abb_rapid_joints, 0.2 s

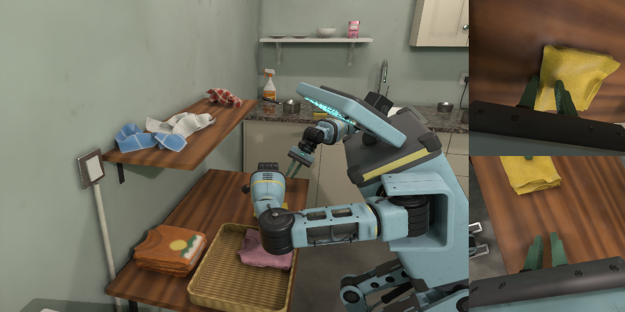R joints 89 88 -56 140 87 -51 -34, 420 -262 878, 42 48 -77, 91 -17 39, 14. L joints 113 19 -82 102 83 -83 83, 475 -15 818, 0 -24 -97, 2 -97 24, 28. Torso joints 308. Base. Camera 321 1062 1491, 24 -90 -37, -97 -26 -1
T_ROB_R: MoveAbsJ [89.3,88.4,-56.5,139.9,87.4,-50.6,-34.5], vmax, fine, tool0;
T_ROB_R: g_MoveTo 14.2;
T_ROB_L: MoveAbsJ [112.9,19.0,-81.5,101.8,83.0,-83.1,82.6], vmax, fine, tool0;
T_ROB_L: g_MoveTo 28.3;
Set_torso [308.5];
Set_base [0.0,0.0,0.0];

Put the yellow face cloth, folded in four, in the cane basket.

T_ROB_R: MoveAbsJ [89.4,88.4,-56.4,139.8,87.5,-50.7,-34.6], vmax, fine, tool0;
T_ROB_L: MoveAbsJ [112.3,19.8,-81.4,102.0,83.3,-80.6,82.0], vmax, fine, tool0;
T_ROB_L: g_MoveTo 24.0;
